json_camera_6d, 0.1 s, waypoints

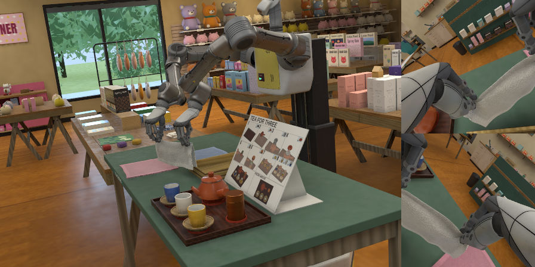R -195 25 1961, 10 97 21, -67 22 -71, 1, tips 16 38 136, 25 54 136, 9 55 136, -11 52 132. L -68 39 1828, 10 97 22, 77 -22 60, 0, tips 17 -39 134, 26 -53 135, 3 -53 135, -11 -51 131. Base. Camera 593, -11 -97 -21
{"right": {"position": [-0.195, 0.025, 1.961], "rotation": [0.735, 0.071, -0.675, -0.671, 0.221, -0.708], "gripper": 0.001, "thumb": [0.016, 0.038, 0.136], "index": [0.025, 0.054, 0.136], "middle": [0.009, 0.055, 0.136], "ring": [-0.011, 0.052, 0.132]}, "left": {"position": [-0.068, 0.039, 1.828], "rotation": [-0.633, -0.104, 0.767, 0.767, -0.218, 0.603], "gripper": 0.000, "thumb": [0.017, -0.039, 0.134], "index": [0.026, -0.053, 0.135], "middle": [0.003, -0.053, 0.135], "ring": [-0.011, -0.051, 0.131]}, "base": [0.000, 0.000, 0.000]}

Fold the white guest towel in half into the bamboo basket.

{"right": {"position": [-0.196, 0.021, 1.979], "rotation": [0.810, 0.043, -0.584, -0.578, 0.227, -0.784], "gripper": 0.001, "thumb": [0.023, 0.084, 0.112], "index": [0.019, 0.031, 0.124], "middle": [0.006, 0.043, 0.128], "ring": [-0.011, 0.052, 0.132]}, "left": {"position": [-0.056, 0.030, 1.863], "rotation": [-0.717, -0.070, 0.694, 0.688, -0.233, 0.688], "gripper": 0.000, "thumb": [0.022, -0.078, 0.114], "index": [0.018, -0.030, 0.124], "middle": [0.006, -0.041, 0.129], "ring": [-0.011, -0.051, 0.132]}, "base": [0.000, 0.000, 0.000]}
